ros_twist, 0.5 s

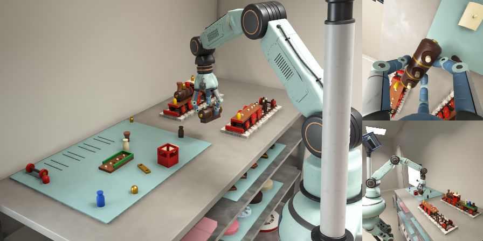R 481 -249 138, -16 6 -98, 98 -13 -17, 45, tips 0 -35 147, 22 17 145, -22 18 145. Base. Camera -183 981 683, 50 -78 -39, -84 -54 1

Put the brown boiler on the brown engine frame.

twist: {linear: {x: -0.046, y: -0.226, z: 0.015}, angular: {x: 0.00, y: -0.10, z: 0.10}}
gripper: {position: 0.030}
thumb: {thumb_x: 0.000, thumb_y: 0.000, thumb_z: 0.000}
index: {index_x: 0.000, index_y: 0.000, index_z: 0.000}
middle: {middle_x: 0.000, middle_y: 0.000, middle_z: 0.000}
cmd_vel: {linear: {x: 0.000, y: 0.000}, angular: {z: 0.000}}
